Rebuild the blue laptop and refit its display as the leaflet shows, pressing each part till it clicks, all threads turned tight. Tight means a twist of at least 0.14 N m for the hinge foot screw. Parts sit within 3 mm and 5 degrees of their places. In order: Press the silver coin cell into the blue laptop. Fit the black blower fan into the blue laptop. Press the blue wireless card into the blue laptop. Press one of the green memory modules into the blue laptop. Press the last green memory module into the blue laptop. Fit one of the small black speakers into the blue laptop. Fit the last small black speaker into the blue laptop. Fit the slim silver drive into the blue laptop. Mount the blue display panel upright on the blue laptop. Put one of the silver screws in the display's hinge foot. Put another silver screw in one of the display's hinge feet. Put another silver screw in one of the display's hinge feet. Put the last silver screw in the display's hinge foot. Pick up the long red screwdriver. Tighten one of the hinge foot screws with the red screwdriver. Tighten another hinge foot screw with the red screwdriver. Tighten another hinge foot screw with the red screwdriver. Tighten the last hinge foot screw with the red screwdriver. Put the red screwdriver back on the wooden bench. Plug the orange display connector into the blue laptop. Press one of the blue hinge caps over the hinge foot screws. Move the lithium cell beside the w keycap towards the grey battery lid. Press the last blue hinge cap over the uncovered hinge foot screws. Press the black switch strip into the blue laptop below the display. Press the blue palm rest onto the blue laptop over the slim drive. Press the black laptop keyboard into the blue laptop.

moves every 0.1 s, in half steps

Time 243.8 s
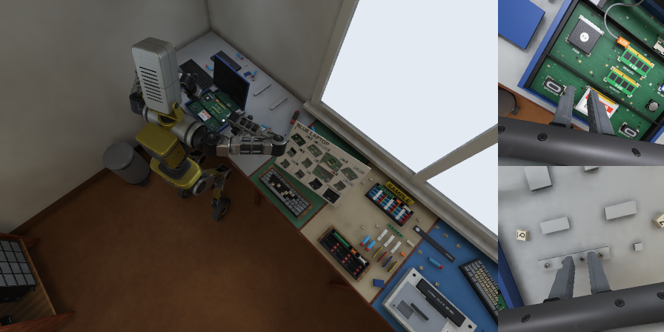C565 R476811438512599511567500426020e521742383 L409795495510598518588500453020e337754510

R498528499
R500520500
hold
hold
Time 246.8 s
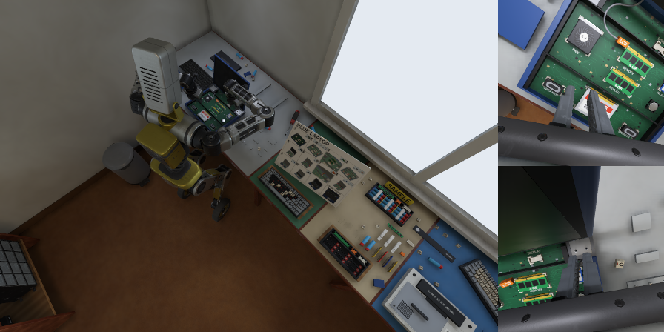C565 R469800485511599510567500426008e509739422 L409795495510598519588500453020e337754510

R497548526
R502536504
hold
hold
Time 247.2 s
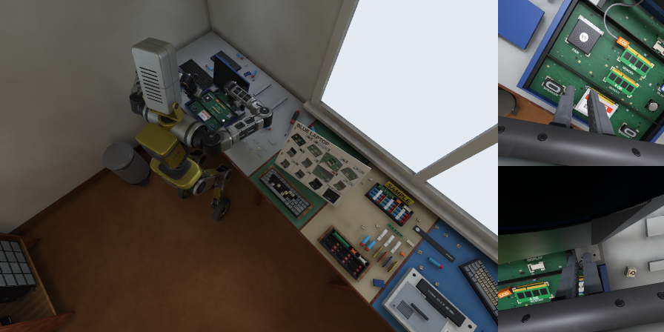C565 R469806487511599511567500426008e507743425 L409795495510598518588500453020e337754510

R498510496
R497516495
R498516496
R500512500
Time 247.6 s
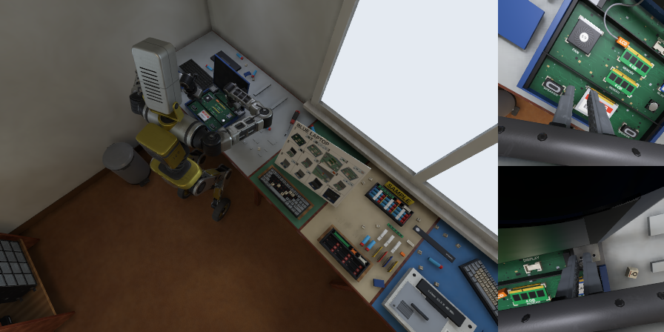C565 R468808486511599511567500426008e507744424 L409795495510598518588500453020e337754510

R503510502
R505508504
R502508501
R500508500
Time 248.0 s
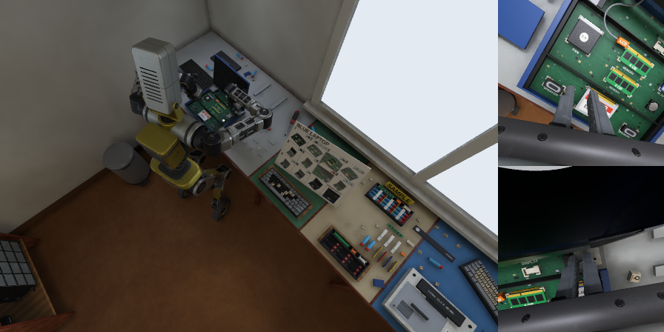C565 R469810486511599511567501426008e507745424 L409795495510598518588500453020e337754510

R498508499
R501510498
hold
hold
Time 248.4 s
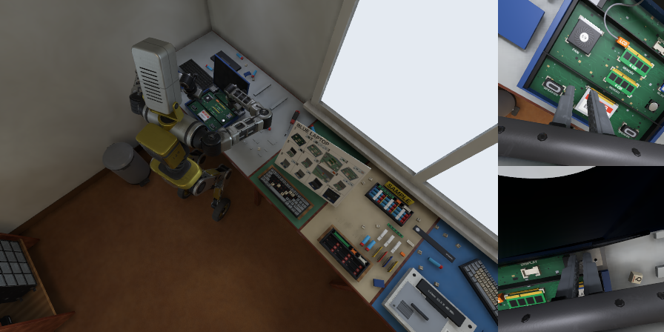C565 R468811486511599511567501426008e506746424 L409795495510598518588500453020e337754510

L500500500
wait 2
R501504498497502500504
hold
R499504502500500500500
hold
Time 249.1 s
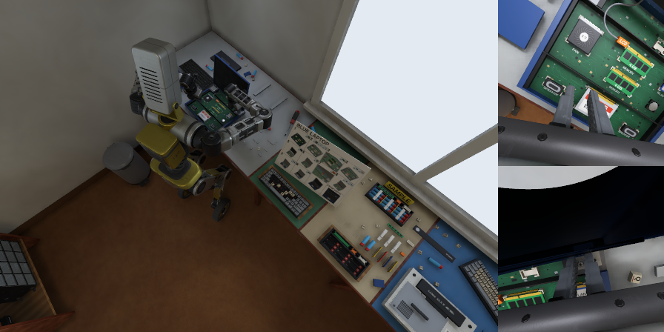C565 R469811486512599510566500425012e506746424 L409795495510598518588500453020e337754510

R500494500e502488501
R500480500
R501458493500498500508
R502444478501494498500
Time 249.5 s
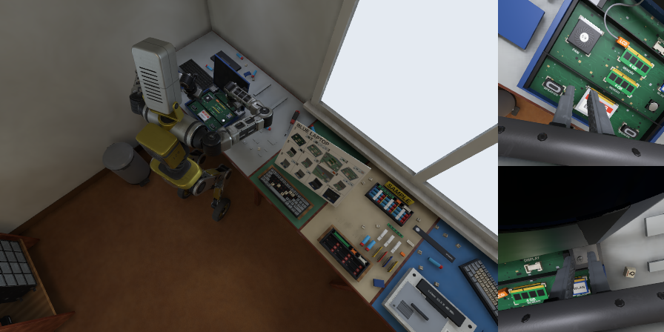C565 R469805485512599510567500426020e507743424 L409795495510598518588500453020e337754510

R505448453501484498500
R510464421502474497500
R513476400504468498500
R511482396504468498500
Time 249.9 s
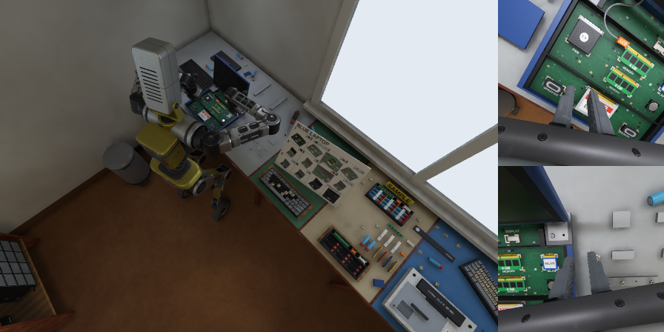C565 R471798468511598516580501440020e515738411 L409795495510598518588500453020e337754510

R510486411502472497500
R508490429501478498500e520484434
R505492455501486498500e512488456 Le499494502
R501496480
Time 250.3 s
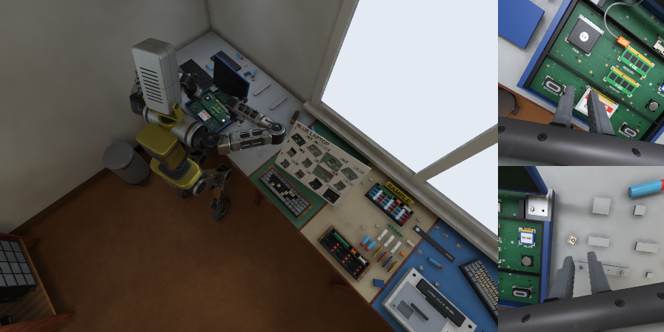C565 R472795455510598519588500452020e520736396 L409795495510598518588500453020e337754510

hold
hold
hold
R500496500 L500494500
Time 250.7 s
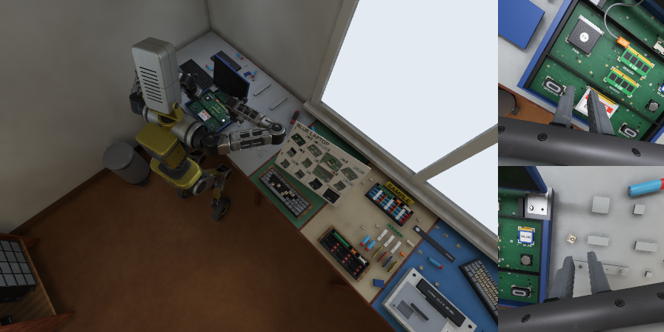C565 R472796455510598519588500452020e520736396 L409795495510598518588500453020e337753510

R500482500e500482500 L500482500e500482500
R500464500e500464500 L500464500e500464500
R500454500e500454500 L500454500e500454500
R500454500e500454500 L500454500e500456500
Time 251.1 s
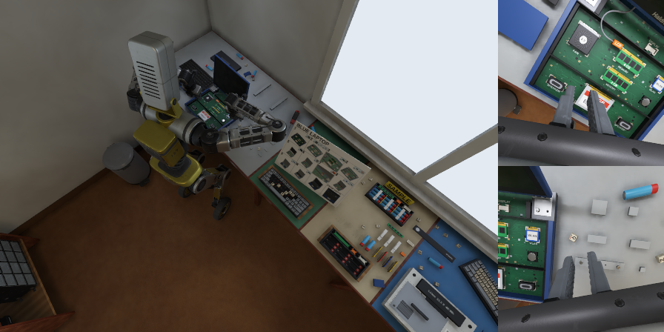C565 R472788455510598519588500452020e520730396 L409787495510598518588500453020e337747510

R502460501e500458500 L500460500e500458500
R500472500e500468500 L500474500e498468499
R500490500
hold
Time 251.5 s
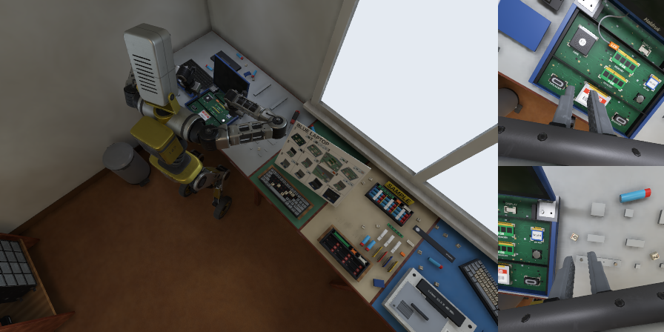C565 R472783455510598519588500452020e520723396 L409783495510598519588500453020e337740510

L500500500
hold
hold
B500500497
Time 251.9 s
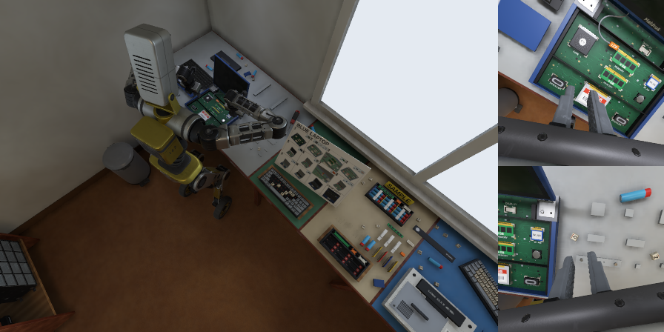C565 R472783455510598519588500452020e520723396 L409783495510598518588500453020e337740510

B500500487
B500500470
R501500498 B500500453
L503500500 B500500441
